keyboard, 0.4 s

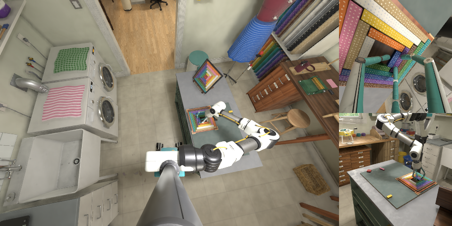R 304 1127 360, -36 93 -9, -91 -37 -17, 38, tips 0 -25 200, 22 13 199, -22 13 199. Base. Camera 1166, -1 93 36, 100 1 0

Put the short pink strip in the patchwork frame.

> d9 r20 s12 e2 l1
